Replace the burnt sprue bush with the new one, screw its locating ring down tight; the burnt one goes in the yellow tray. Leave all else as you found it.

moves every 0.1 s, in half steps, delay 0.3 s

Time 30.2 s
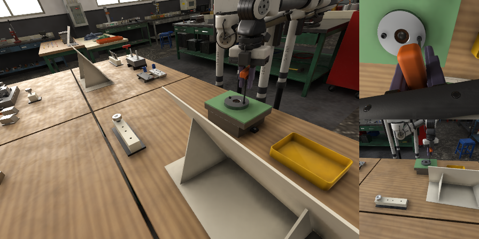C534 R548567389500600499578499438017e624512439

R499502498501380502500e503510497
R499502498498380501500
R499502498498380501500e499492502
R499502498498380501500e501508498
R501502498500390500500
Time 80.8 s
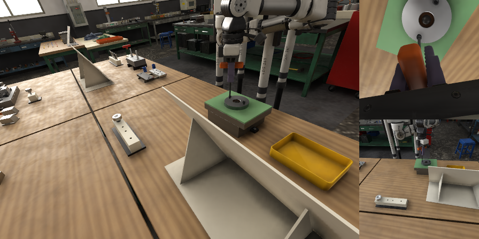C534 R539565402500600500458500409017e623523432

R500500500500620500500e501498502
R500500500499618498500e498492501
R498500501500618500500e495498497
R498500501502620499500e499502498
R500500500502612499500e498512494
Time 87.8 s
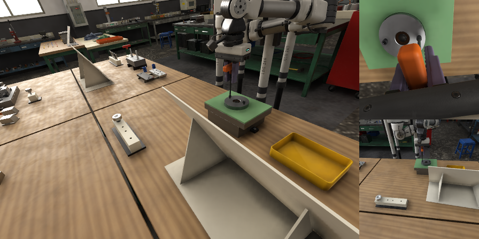C534 R539567402500600500434500575017e622525431

R502502499500384500500
R502500499500382500500
R500500500500382500500
R500500500500384500500e498484507
R502500501498384501500e499492504
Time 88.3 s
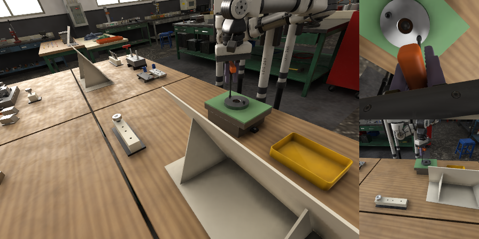C534 R539567402500600500400500496017e623517435

R500500500498384501500e501498502
R500500500500384500500e499502498
R500500500500384500500e499502498
R500500500500382500500e501506498
R501500502500382500500
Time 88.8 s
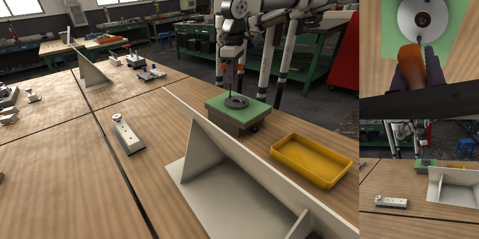C534 R539567402500600500457500410017e623512437

R501500502500384500500e500500500
R500500500500384500500e500498500
R498500501500384500500e501504498
R500500500500382500500e499504498
R498500501498390501500e501506498
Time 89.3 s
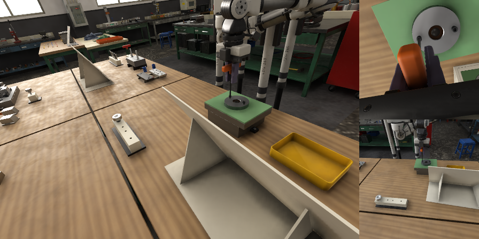C534 R539567402500600500551500414017e622512437

R500500500500432500500
R500500500500476500500
hold
hold
R500488500500500500500
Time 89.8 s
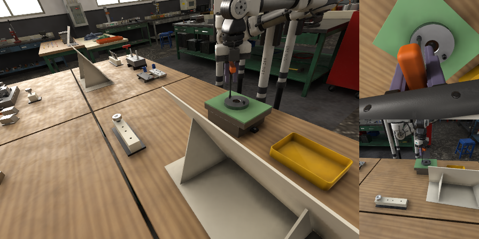C534 R539567402500600500600500491017e622513436

R498476501
R493472498500502500500
R479472494500506500500
R450478482500514500500
R423486473500522500500e436488442
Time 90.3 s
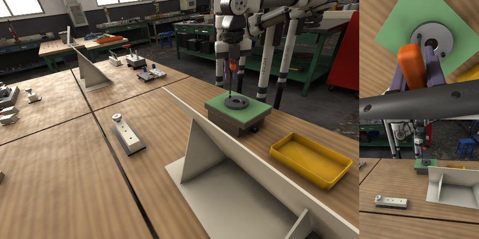C534 R538564402500600500600500493017e622512437

R402492467500526500500e416488431
R392496462498528501500e405496429
R387500459498530501500e397502431
R385502460498532501500e393506438
R384504462498532501500e392510447
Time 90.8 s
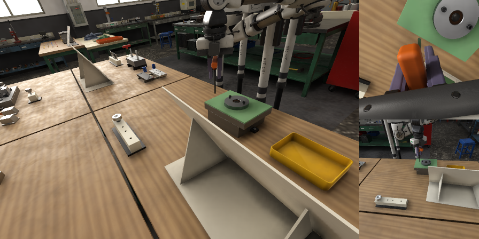C534 R520559396500600501597500476017e609509425

R385508460498532501500e388514455
R385510460499530502500e388516463
R385510460499530502500e387518472
R385512460498532501500e383522479
R385514460498532501500e379524489
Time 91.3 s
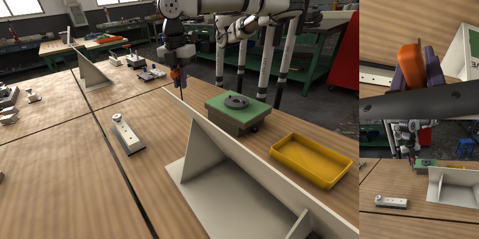C534 R489560385501600501586499448017e579511409

R387518459498530501500e378526498
R390522461498530501500e379528508
R402528465498528501500e387530514
R418532471498524501500e405530518
R450536480496516501500e443524511
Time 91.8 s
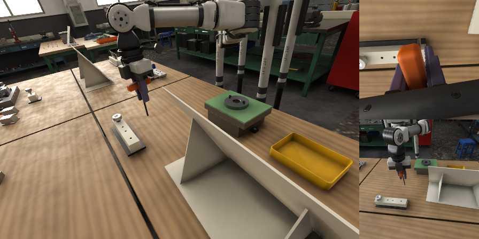C534 R462564376501600501570500428017e547517404

R478534490498510501500
R494520495
hold
hold
hold
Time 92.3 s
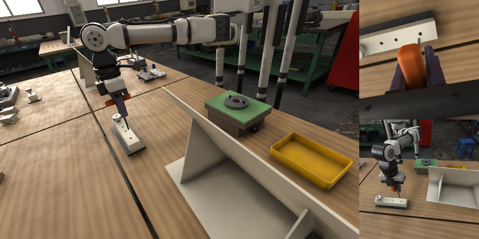C534 R444573370501600500555500416017e525524407

hold
hold
R502502499
hold
R501500498
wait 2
R498516501
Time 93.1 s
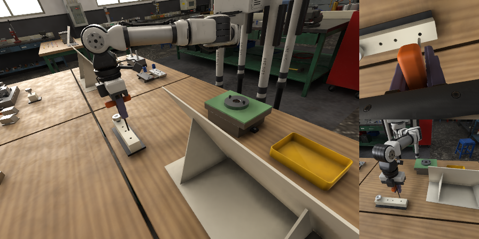C534 R444573370501600500555500416017e526524407

R498532499
R499536498
R499528498
R500522500499500502500
R500522500
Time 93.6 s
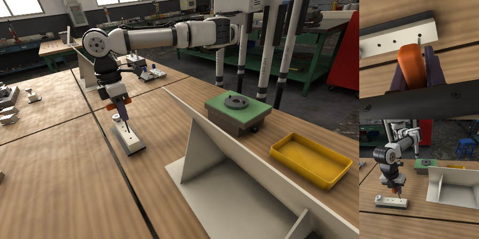C534 R444577370501600500555500416017e525526407

R500526500500500500500
R500532500
R500534500e499508498
R500530500
R500516500
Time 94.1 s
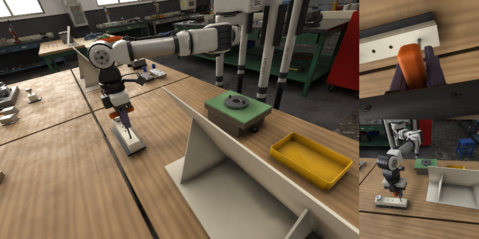C534 R444583369500600500555500416017e527530406

R500506500
hold
hold
R500500500500500500519
hold
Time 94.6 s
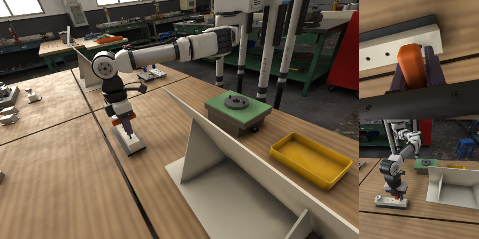C534 R444590369500600500555500416017e527532405

hold
hold
hold
hold
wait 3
R500478500500500500540
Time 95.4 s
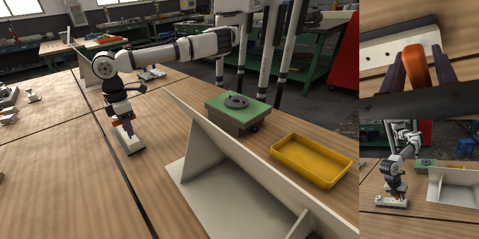C534 R444590369500600500555500416036e527532405

R500456500500500500540
R500440500500500500540
R501436502500500500540
R502440501500498500540
R509448503499494498540e506470506
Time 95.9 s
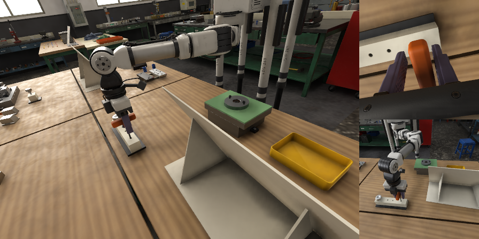C534 R444587369500600500555500416036e527530406

R535462510495484497537e538468495
R566474517491472497500e575464485
R597484525489460497500e608462484
R616488531487452498500e622462490
R623492533485448498500e624458502
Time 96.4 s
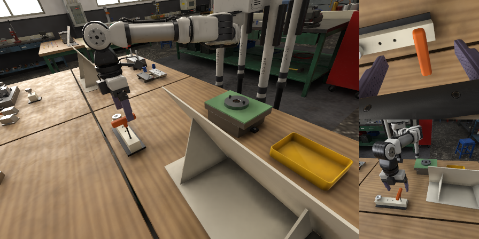C534 R445572370501600499558499418095e529522406

R624496535485448498500e619474507
R626500535485448498500e616492511
R626500535484448501500
R626502535482448501500
R624502535480450502500e612502531
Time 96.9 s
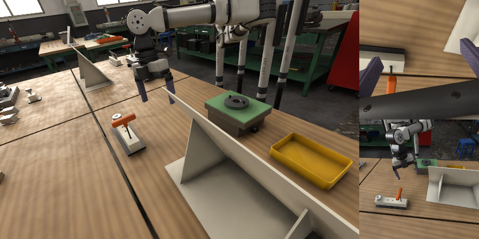C534 R476567378507599485587487453110e561512405

R624504535480450504500e609512536
R625508533479450506500e609502550
R625510533480450508500e607494563
R621512534478452509500e603496571
R609516529480458508500e591502571
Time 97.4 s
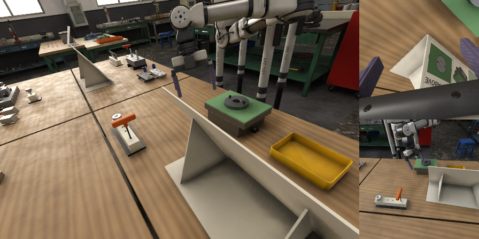C534 R509568387514595472599485500110e591512413

R591520523481464508500e576508563
R560526513489474505500e548512540
R531530505495486504500e522512516
R510520499
R502508499
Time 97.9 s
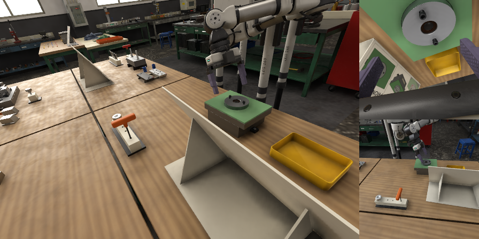C534 R539571395520590461591498542110e617512431

hold
hold
hold
hold
R501514496
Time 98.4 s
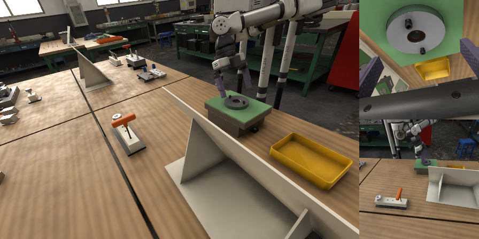C534 R543575396522589460588500547110e620514433

R502528493
R504536493
R502534493
R501530498
R500526500
R500516500
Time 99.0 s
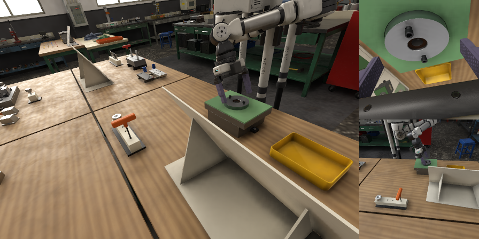C534 R544581394522589460588500547110e620516432

hold
hold
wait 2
R500500500500500500460
R500500500500500500460
R500500500500500500460
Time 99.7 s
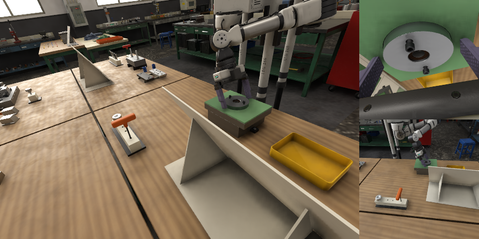C534 R544586394522589460588500547110e620519431

hold
R500500500500500500460
R500500500500500500490
R500500500500500500490
R500500500500500500490
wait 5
R500492500
R500486500e497486505
R500476500
R498470501
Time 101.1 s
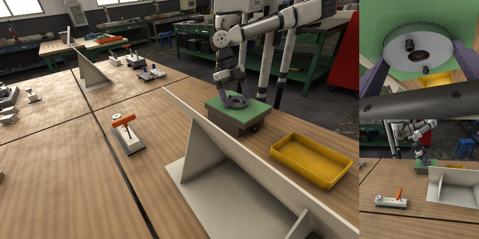C534 R544586394522589460588500547090e620519431

R492466500500506500500
R477458501502516499500
R449464503504528501500
R420476504507538502500
R403492505507544502500e448502453
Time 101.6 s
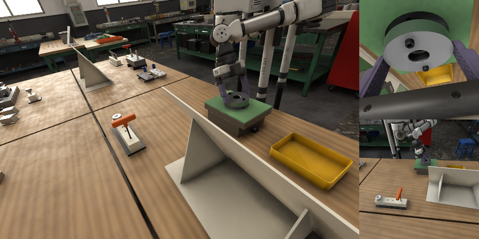C534 R543581394521589460589500546090e620516432

R401500505504546501500e441504451
R401506505502546501500e444510452
R401512505503546503500e444516454
R403520505501548504500e443522459
R404526506499548502500e446526460
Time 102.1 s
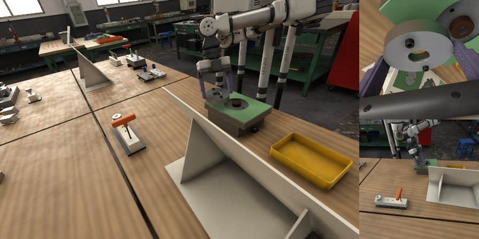C534 R523576395506592461599499512090e609516422

R407532505497546503500e445528464
R412540506495546504500e446532468
R424552504493546504500e461538474
R439560504491544505500e471540482
R461556503492534502500e484536488
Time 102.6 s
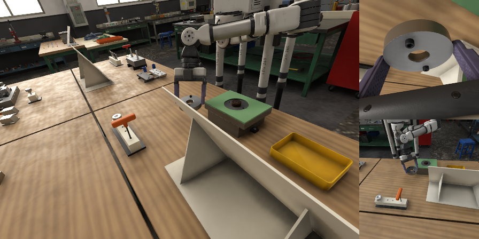C534 R499582396489592462596501473090e594523411

R483548505494522502500e498530494
R497536503e501524498
R502526501e504514499
R502518501500502500500
R502514501500502500500
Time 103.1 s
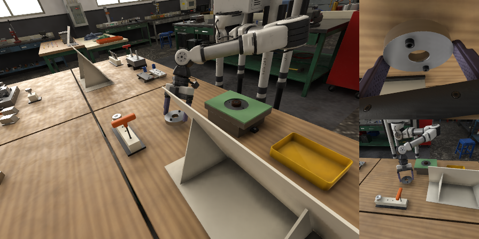C534 R482598396473589464580500440090e587533406

hold
hold
R501498502
hold
R501496502
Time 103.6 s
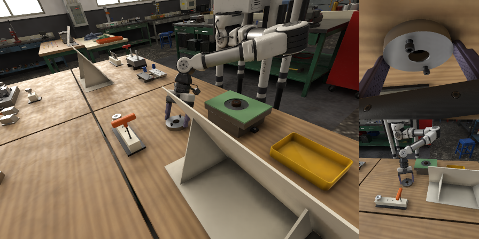C534 R482605396472589464578500438090e587536405

hold
hold
hold
R500500500500500500520
hold
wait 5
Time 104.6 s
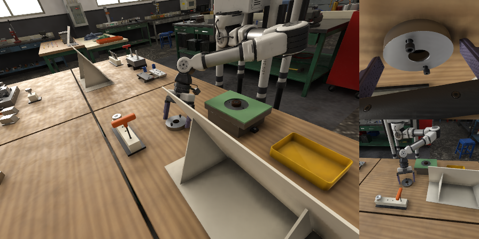C534 R482605396472589464578500438110e587536405

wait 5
R498480501
R500458500500498500500
R506440498502488499500
R516430499506476498500e498454507
R544420499508462498500e515444516
R571418499508450498500e533444526
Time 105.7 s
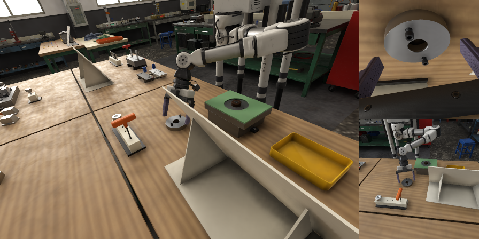C534 R482600396472589464579500438110e587534406

R594426499507444496500
R608440498505442496500
R615454498501442498500
R621462499499442496500e567464555
R625472497497442497500e569468562
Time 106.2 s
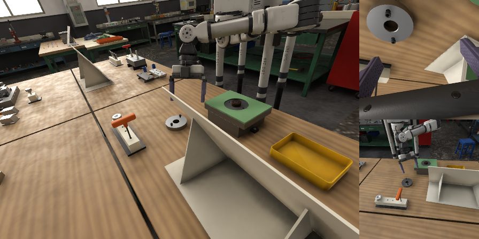C534 R496580396487592462596501471110e594521411

R623484498495442497500e568476565
R614500497493446498500
R597514495491454497500
R563526495493470498500
R530532495498484499500
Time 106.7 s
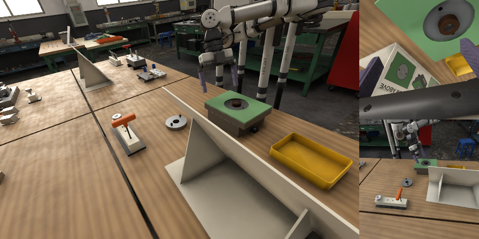C534 R531570396512591460596500529110e613513426

R510524497499492498500
hold
hold
hold
R501514498500500500460
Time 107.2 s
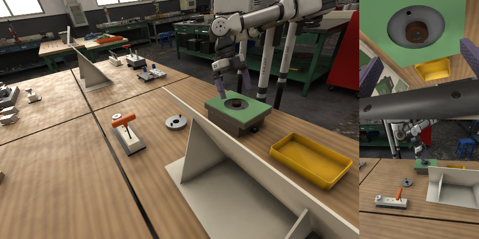C534 R543576395522589460588500548110e619514432

R504530493500500500460
R504536493500502500460e503512497
R503534495e501510496
R502530499e503512495
R500526500501500502460e501512496
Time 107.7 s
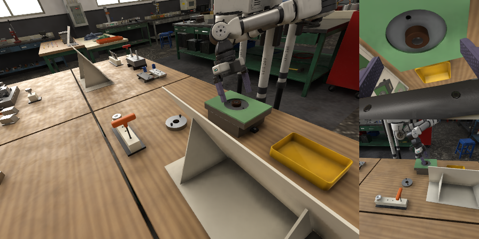C534 R543579395522589460588500548110e619516432

R500516500500500500468
R500506500
R500502500500500500500
R500500500
hold
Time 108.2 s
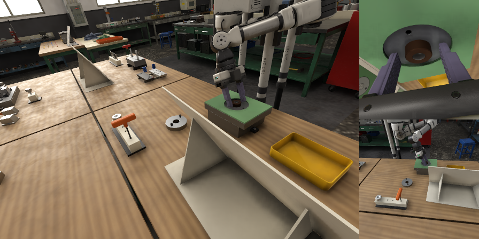C534 R544587394522589459588500547052e619518430

hold
R500500500500500500460
R500500500500500500460
R500500500500500500460
hold
R500500500500500500460
R500500500500500500465
hold
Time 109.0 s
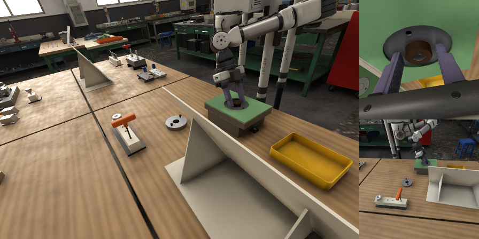C534 R544587394522589459588500547039e619519430

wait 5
R500480500
R500462500
R500450500
R501448498
R505452490502502501500
R514460479506504500500e512488519
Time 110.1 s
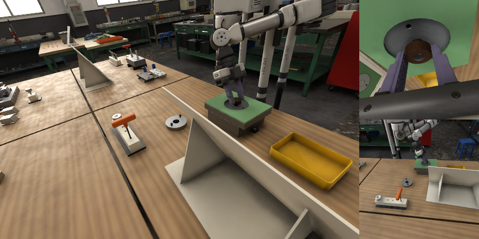C534 R544584394522589460588500547035e620517431

R530474453511506501500e519502521
R545484428516510504500e525520520
R556494410521514506500e523530514
R563500404523516506500e513530502
R564506401521516506500e503532491
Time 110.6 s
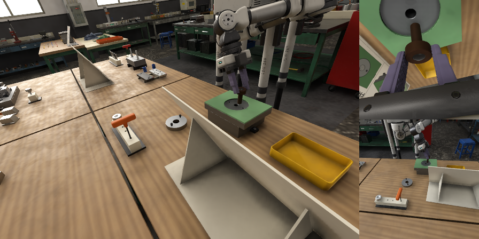C534 R547572389520591463590498545035e622514436

R564510401521516506500e494532479
R562514402521516506500e484532469
R562518402519516507500e473528460
R557524407519516507500e466524456
R553530419516514505500
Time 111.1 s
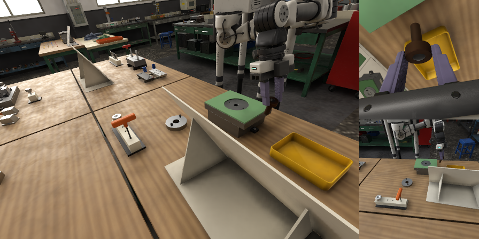C534 R564572364509598481595497531035e625523435

R536530441512512505500
R521530464507508504500
R508518485
R503506495
hold
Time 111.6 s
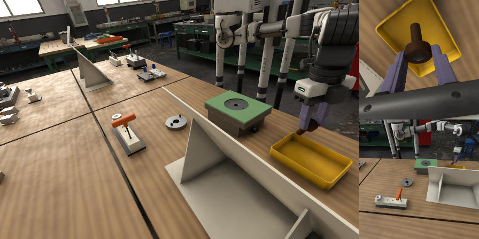C534 R578580342500600498599500517035e617531424

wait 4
R498498501
hold
hold
R500498500
hold
